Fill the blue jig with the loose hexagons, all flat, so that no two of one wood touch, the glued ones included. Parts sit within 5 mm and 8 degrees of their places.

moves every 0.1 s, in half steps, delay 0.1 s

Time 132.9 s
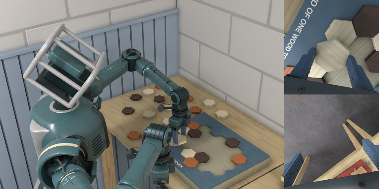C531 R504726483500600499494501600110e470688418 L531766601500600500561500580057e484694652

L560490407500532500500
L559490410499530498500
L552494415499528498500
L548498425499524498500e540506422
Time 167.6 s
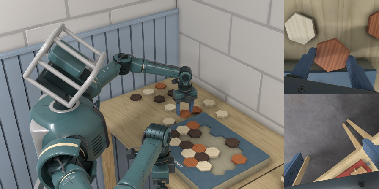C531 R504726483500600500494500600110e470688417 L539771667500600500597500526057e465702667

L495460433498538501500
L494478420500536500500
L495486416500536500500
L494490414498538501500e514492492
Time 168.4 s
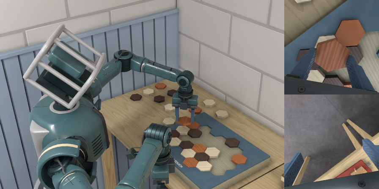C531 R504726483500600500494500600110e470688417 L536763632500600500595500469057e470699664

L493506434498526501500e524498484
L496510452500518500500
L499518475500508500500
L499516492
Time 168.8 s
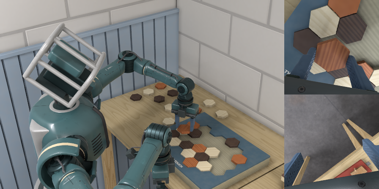C531 R504726483500600500494500600110e470688417 L535766621500600500589500455057e474699661

L499508498
hold
hold
L501520502
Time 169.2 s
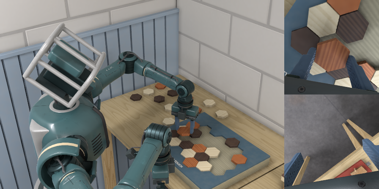C531 R504726483500600500494500600110e470688417 L535767621500600500590500456057e474700661

L501538502
L501534502
L501520502
L500510500
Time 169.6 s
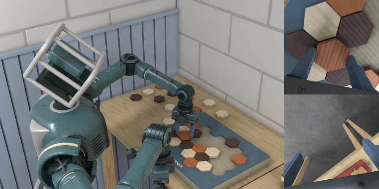C531 R504726483500600500494500600110e470688417 L535773621500600500590500456057e474702661

L500508500
L500508500
L500506500500500500510
L500502500500500500506
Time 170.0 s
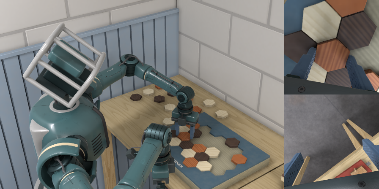C531 R504726483500600500494500600110e470688417 L535775621500600500590500456058e475703661

hold
hold
L500496500500500500505
L496484501
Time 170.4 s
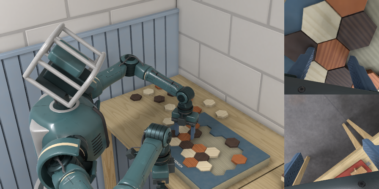C531 R504726483500600500494500600110e470688417 L535775621500600500590500456067e475703661

L489472504
L465476516500496500500
L437486527500492500500
L418496537500490500500
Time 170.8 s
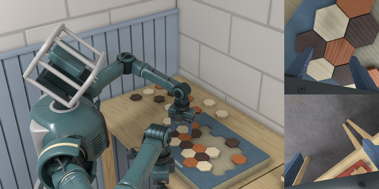C531 R504726483499600500494500600110e470688417 L528770624500600500591500458068e467701666

L408504540500488500500
L405506542498486501500
L403506543499486503500
L404506540501486502500
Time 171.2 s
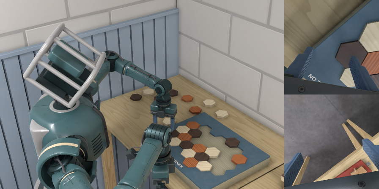C531 R504726483499600500494500600110e470688417 L507771633500600500595500468068e446703674

L405506542500486500500
L405506542500488500500
L405508542501488502500e384510494
L419516534501488502500e399514488
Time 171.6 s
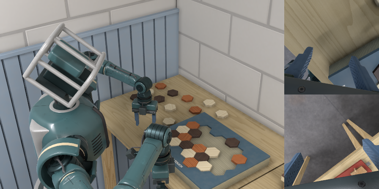C531 R504726483499600500494500600110e470688417 L486772643501600500597500477068e420705676

L437524527499492503500
L464528517498496501500
L483528507
L496516501
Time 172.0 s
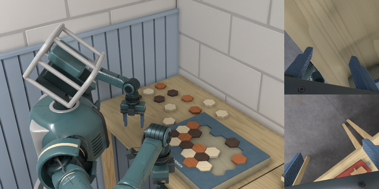C531 R504726483500600500494500600110e470688417 L477778647500600499598500481068e409706674

hold
hold
hold
B503504497
B508510493
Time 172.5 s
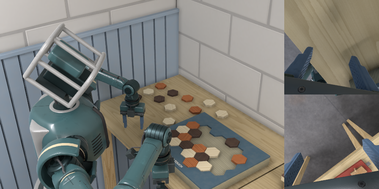C531 R504726483500600500494500600110e470688418 L477778647500600500598500481068e410706675

B513517488
B517523484
B521527481
B524530478
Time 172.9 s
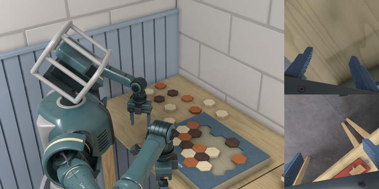C531 R508726489500600500499500600110e471688425 L489778654500600499597500477068e423706684

B526532477
B526533477
B525532478
B522528479
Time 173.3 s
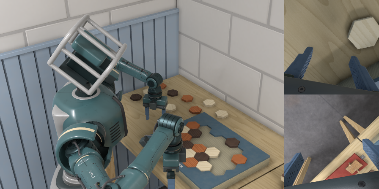C531 R515726497499600500506500600110e474688436 L508779663500600499595500470068e444706698

B519524482
B514519487
B509512492
B504505496
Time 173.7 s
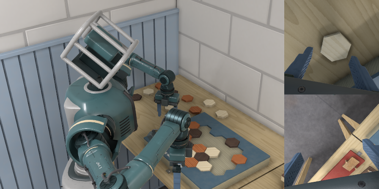C531 R520726502499600499510501599110e475688443 L519779668500600499594500466068e457706706

L499498498502500499500
hold
hold
hold
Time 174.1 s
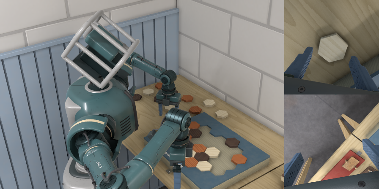C531 R519726502499600500511500599110e475688443 L519779668500600500594500466068e457706706

hold
hold
L503522501
L503542503500502500500
L503538501
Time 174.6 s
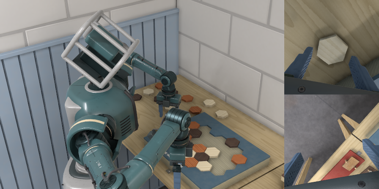C531 R519726502499600500511500599110e475688443 L520783668500600500594500465068e460706706

L500524500
hold
hold
hold
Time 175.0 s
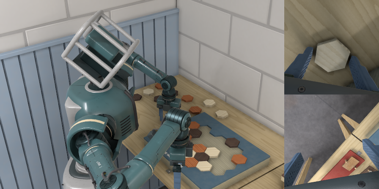C531 R519726502499600500511500599110e475688443 L520786668500600500594500465068e461705706

L502500499500500500482
hold
hold
hold
L500492500
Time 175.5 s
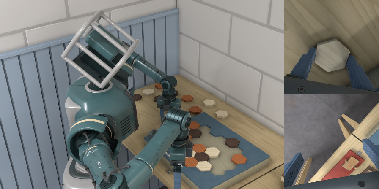C531 R519726502499600500511500599110e475688443 L520786668500600500594500465057e461705707

L500476500
L504456494500500500490
L510440483
L520434464
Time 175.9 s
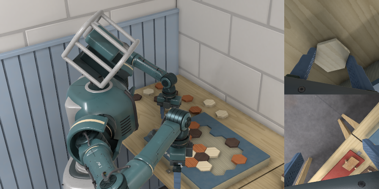C531 R519726502499600500511500599110e475688443 L521779667500600500594500465057e460705706

L533440442500502500500
L544452427500504500500
L549466418
L550480414500502500500
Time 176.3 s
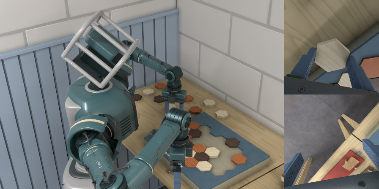C531 R519726502499600500511500599110e475688443 L528767654500600500593500463057e478704705

L551488411e613482466
L551494411500504500500e612480456
L554494412e606480447
L552494413499502498500
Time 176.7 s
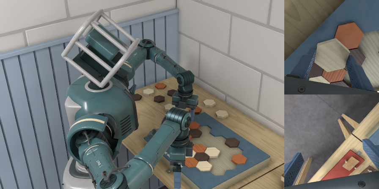C531 R519726502499600500511501599110e475688443 L539765635500600501592501461057e503700696

L551494411499502498500
L551496411498504501500
L553496410
L553494410499502498500
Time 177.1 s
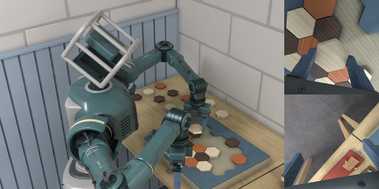C531 R519726502500600500511500599110e475688443 L551763615499600500591501459057e522699680

L551494411499504498500e560494418
L551494411499504498500e552490415
L552494413
L554494412499502498500
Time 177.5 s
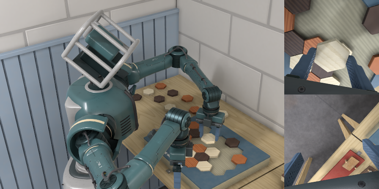C531 R519726502499600500511500599110e475688443 L562762596500600500590500457057e534697661

L553494410499504498500
L548498419
L540502428499502498500
L530510450
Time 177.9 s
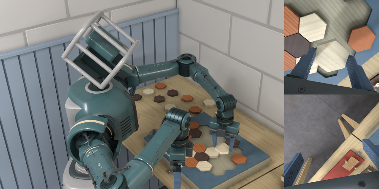C531 R519726502499600500511500599110e476688443 L573761577500600500590500456057e540699641

L518518474
L507518491e503506486
Le500496496
hold
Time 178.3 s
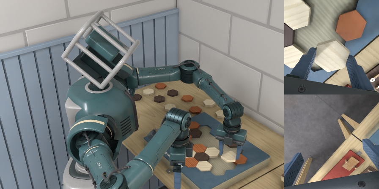C531 R520726502500600500511501599110e475688443 L576764571500600500589500455057e541700636

hold
hold
hold
L500520504
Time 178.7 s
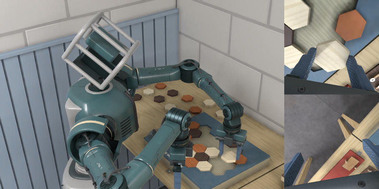C531 R519726502500600500511500599110e476689443 L576764571500600500589500455057e541700636

L500536506
L500538506
L500530504
L499522503
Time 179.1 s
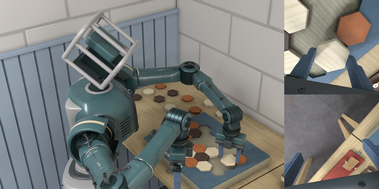C531 R519726502499600500511500599110e476689443 L576771572500600500589500455057e541704637

L500516500
L501514497
L501514497
L501510497
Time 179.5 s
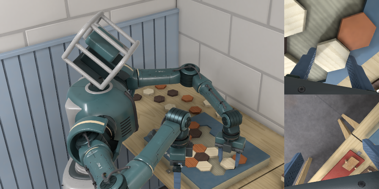C531 R519726502499600500511500599110e476689443 L576775572500600500589500455057e541706636

L500506500500500500510
L500502500500500500506
hold
hold
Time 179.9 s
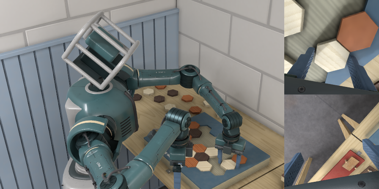C531 R519726502499600500511500599110e476689443 L576776572500600500589500455063e541707636

L500498500500500500505
L498486505
L494472513500498500500
L485472538500490500500e493478543
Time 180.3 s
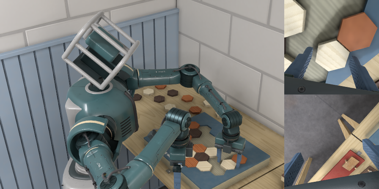C531 R519726502499600500511500599110e476689443 L576773573501600500590500456068e540705638

L472484565500480500500e487476570
L464494587500472500500
L459500598501466502500
L459500602501462502500
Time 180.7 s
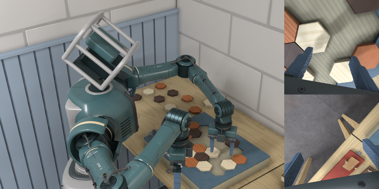C531 R519726502499600500511500599110e476689443 L569771591501600500597499474068e536701657

L457502603501462502500
L457502603500462500500
L457502603500462500500e435494592
L458500600501462502500e432494583
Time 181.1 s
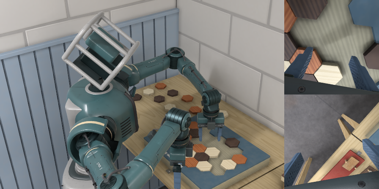C531 R519726502499600500511500599110e476689443 L559771614501600500600499503068e524701678

L459500602501462502500e425500577
L458502600501464502500e417506573
L459502602500462500500e409508568
L459500602500462500500
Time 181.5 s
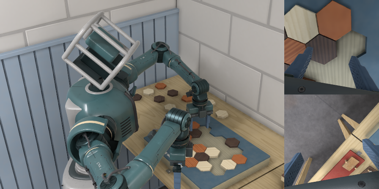C531 R519726502499600500511500599110e476689443 L550771636501600500595500532068e505702694

L458500600501464502500
L458502600501464502500
L457502603502462499500
L457502603502462499500
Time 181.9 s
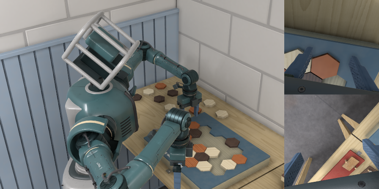C531 R519726502499600500511500599110e476689443 L541772659501600500582500558068e482705704

L458500600501462502500
L460500600501464502500
L458502600500464500500e416512501
L458504600500462500500e421516497
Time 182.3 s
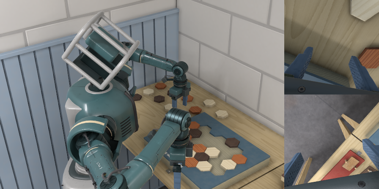C531 R519726502499600500511500599110e476689443 L531772681500600500562500578068e462707706

L459510598502462499500e435514493
L466522582503470501500e450510494
L474530564501478502500e468504495
L485532538500486500500
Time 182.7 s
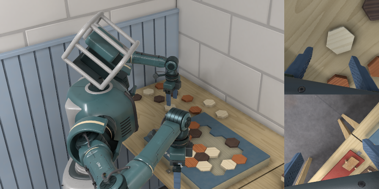C531 R519726502500600500511500599110e476689443 L524776699500600500542500591068e450710705

L493530516
L499518503
hold
hold
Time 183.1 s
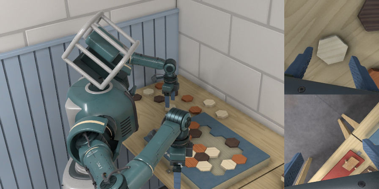C531 R519726502499600500511500599110e476688443 L523780701500600500540500592068e450709705

hold
L500514500500502500500
L499528503
L499530503
L500520500
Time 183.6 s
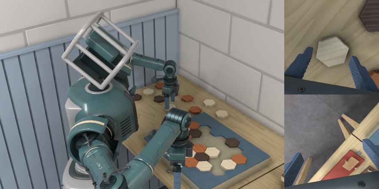C531 R519726502499600500511500599110e476688443 L523784702500600500541500591068e451709705

L500510500
L500504500
hold
L500500500500500500482
